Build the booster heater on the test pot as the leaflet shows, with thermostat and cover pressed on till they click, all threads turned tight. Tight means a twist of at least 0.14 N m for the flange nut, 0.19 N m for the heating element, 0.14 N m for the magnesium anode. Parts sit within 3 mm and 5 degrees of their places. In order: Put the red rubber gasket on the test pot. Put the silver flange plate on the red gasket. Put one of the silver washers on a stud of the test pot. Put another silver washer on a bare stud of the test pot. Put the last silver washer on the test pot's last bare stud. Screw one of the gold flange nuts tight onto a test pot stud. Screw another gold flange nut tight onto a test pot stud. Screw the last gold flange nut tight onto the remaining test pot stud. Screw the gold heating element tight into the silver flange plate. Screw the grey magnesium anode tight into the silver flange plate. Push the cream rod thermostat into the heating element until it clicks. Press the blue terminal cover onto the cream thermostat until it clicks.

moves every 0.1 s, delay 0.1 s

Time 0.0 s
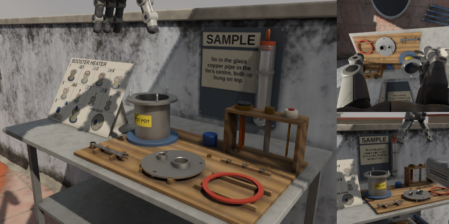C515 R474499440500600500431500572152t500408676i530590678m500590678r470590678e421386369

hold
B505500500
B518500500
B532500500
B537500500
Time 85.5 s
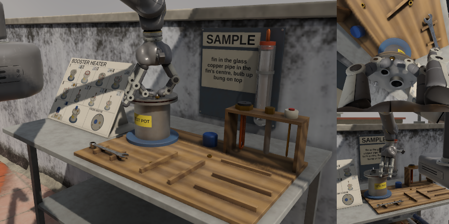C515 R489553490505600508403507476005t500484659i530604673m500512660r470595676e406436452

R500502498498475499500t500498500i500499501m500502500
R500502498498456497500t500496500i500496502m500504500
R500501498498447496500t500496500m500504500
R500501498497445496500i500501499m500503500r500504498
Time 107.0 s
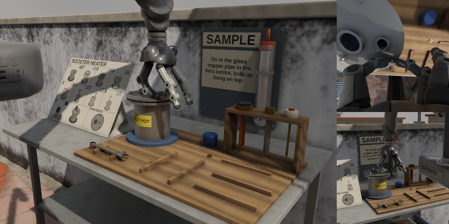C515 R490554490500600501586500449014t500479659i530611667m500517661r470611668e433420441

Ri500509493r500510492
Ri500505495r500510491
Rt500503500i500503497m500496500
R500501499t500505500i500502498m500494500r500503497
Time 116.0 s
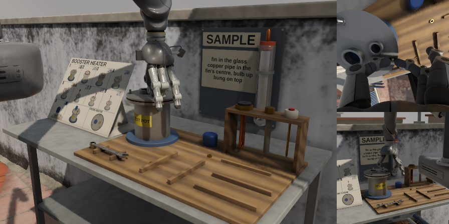C515 R489554490500600503542503409011t500481659i530595676m500516661r470595677e426423444

Rt500495499i500516491r500517491
Rt500498499i500517490r500521487
Ri500516489m500501499r500518487
Ri500513491
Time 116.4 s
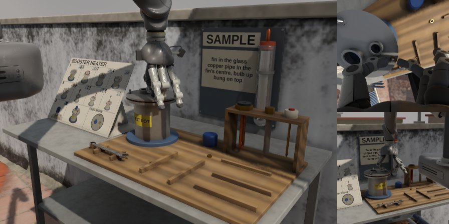C515 R489554489500600503542503409020t500477658i530613666m500521661r470614666e426423444

Ri500510493r500508493
Ri500507495r500508493
R501493499
R502480499r500507494
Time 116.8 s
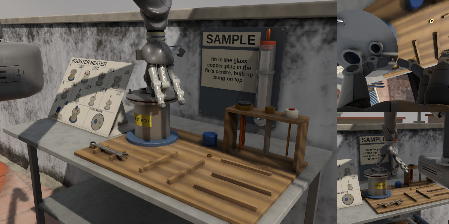C515 R490553489500600503542503409020t500477658i530623658m500521660r470619662e425422444

R512481492i500502498r500503497
R529497481499498500500r500505496
R542513475498495499500r500502498
R545523475497491498500r500502498
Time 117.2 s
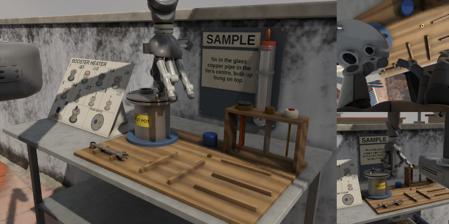C515 R501551482501600502545501411020t500477658i530623659m500521660r470624658e432421442

R542529476497488497500
R539533476496487497500
R538537478496487497500
R535541480496487497500
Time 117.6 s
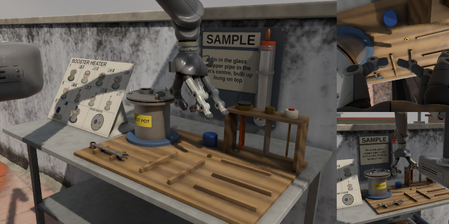C515 R519565472505600496561494421020t500477658i530623659m500521660r470625657e447431445

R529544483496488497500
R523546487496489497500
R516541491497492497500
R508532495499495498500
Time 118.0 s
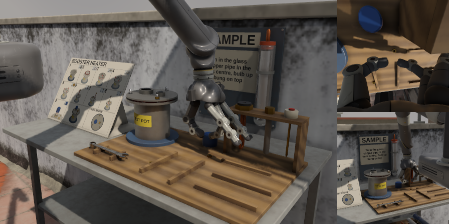C515 R530584466509599491573488433020t500477658i530623659m500521660r470625657e458446448

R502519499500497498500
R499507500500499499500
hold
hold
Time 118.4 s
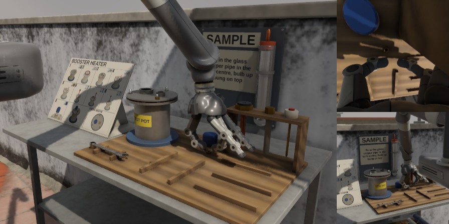C515 R530589465510599491575487435020t500477658i530623659m500521660r470625657e459449449

hold
R491498490500496501500
R480496478499490502500
R471492469499481503500
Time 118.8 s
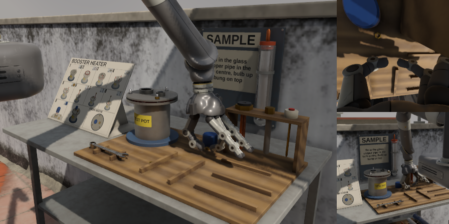C515 R526589461509599491580487441020t500477658i530623659m500521660r470625657e459445447

R464489465498473505500
R464489468498466506500
R468491476498461507500
R477495488498460508500
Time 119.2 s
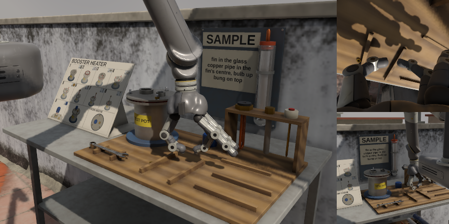C515 R511584447506600493599493488020t500477658i530623659m500521660r470625657e462429437

R487500499498461507500
R500510513499463507500
R511517524500468506500
R515518523500480504500
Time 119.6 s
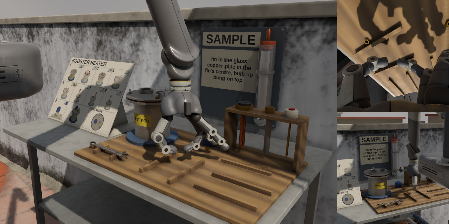C515 R510588452500600493590503543020t500477658i530623659m500521660r470625657e469432433

R513513517500490502500
R506506509
hold
R500500500
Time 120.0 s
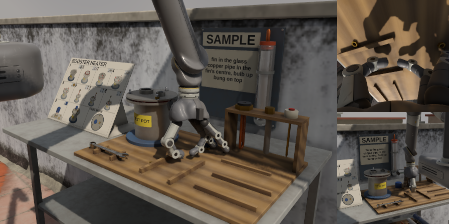C515 R513591457499600493586505551020t500477658i530623659m500521660r470625657e472437434

hold
hold
R501498500
R502498500501500500500
R501501500
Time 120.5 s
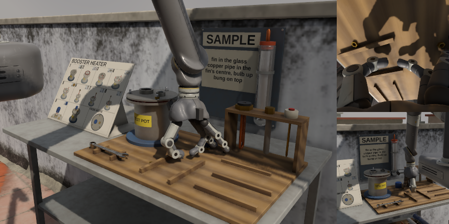C515 R513591457499600493586504551020t500477658i530623659m500521660r470625657e473436434

R500504500
R500505500
R500503500
R500502500
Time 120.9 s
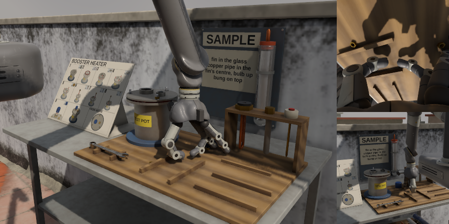C515 R513593457499600494586504551020t500477658i530623659m500521660r470625657e473438434

hold
hold
hold
R494499501
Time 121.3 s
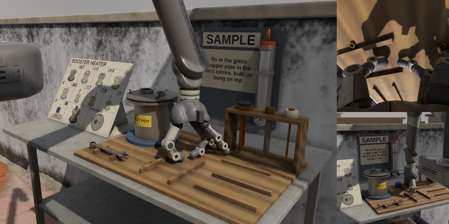C515 R513593457499600494586504551020t500477658i530623659m500521660r470625657e473438434

R489499502499500501500
R489500503
R492500503
R497496501i500502498
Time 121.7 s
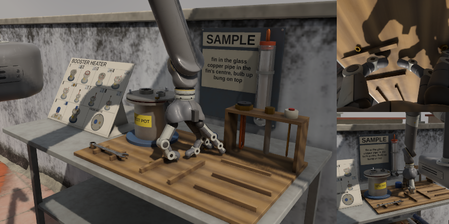C515 R509593458498600493586505551020t500477658i530623659m500521660r470625657e471437436

R502493499i500503497
R503494499i500503497
R501498499
hold
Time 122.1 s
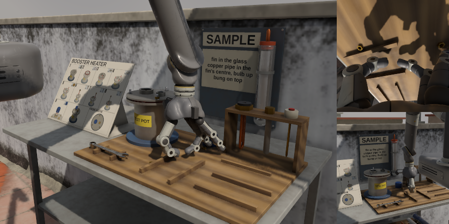C515 R509591458498600493586505551020t500477658i530623659m500521660r470625657e471436435

hold
R496490495501492500500
R494480492503483500500
R498478499505474500500
R504484507505466500500
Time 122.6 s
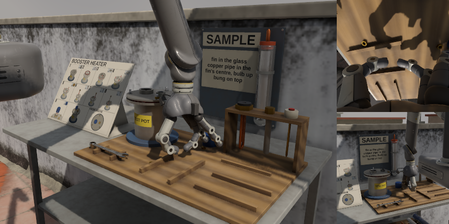C515 R508585456499600496576503565020t500477658i530623659m500521660r470625657e472428429

R512491516505462499500
R517497523505462498500
R521503528505462497500
R523508531505462496500
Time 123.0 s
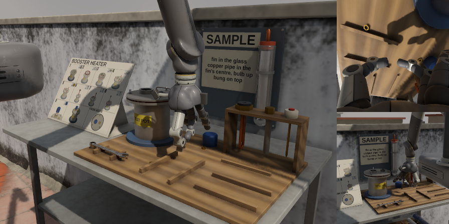C515 R514582464502600504527496596020t500477658i530623659m500521660r470625657e479430423

R526512533505464496500
R526514532504468496500
R520513525503477496500
R513510517503486497500
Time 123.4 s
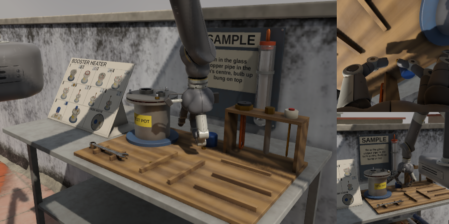C515 R525587478504599511475490596020t500477658i530623659m500521660r470625657e488441421

R506505509502493499500
R502502502
hold
hold
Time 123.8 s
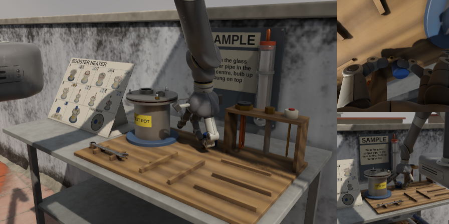C515 R527589482504599513466489593020t500477658i530623659m500521660r470625657e490444421

R499503499503499493500
R500506499506498488500
R499509500506498489500
R501512502504499493500
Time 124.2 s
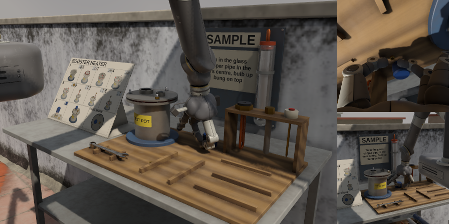C515 R527591482514597519463488592020t500477658i530623659m500521660r470625657e485442425

R502510501
hold
hold
hold
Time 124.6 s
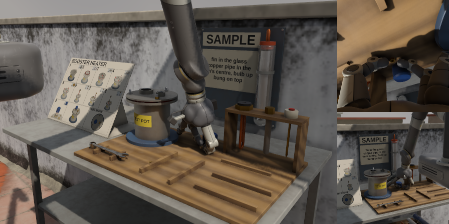C515 R528594482518596521462487591020t500477658i530623659m500521660r470625657e485443427

Rt500505500i500502498m500495500
hold
Rm500495500
Rt500504500m500495500
